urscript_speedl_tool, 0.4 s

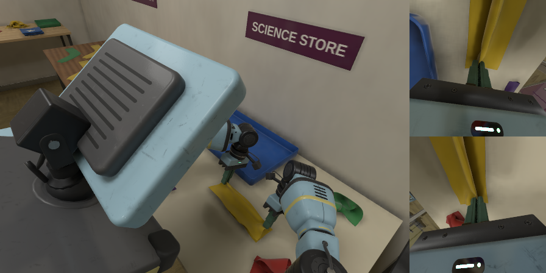R 225 686 418, -30 93 -21, 76 37 54, 2. L 97 687 601, -30 93 -20, -77 -36 -53, 3. Base. Camera 714, 1 62 79, 100 -2 0

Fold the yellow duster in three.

speedl(in_tool([-0.001, 0.007, 0.008, 0.00, 0.00, 0.00]), a=5) # right
rq_move(248) # right
speedl(in_tool([-0.001, -0.008, 0.006, -0.03, 0.00, 0.00]), a=5) # left
rq_move(248) # left
set_base([0.000, 0.000, 0.000])
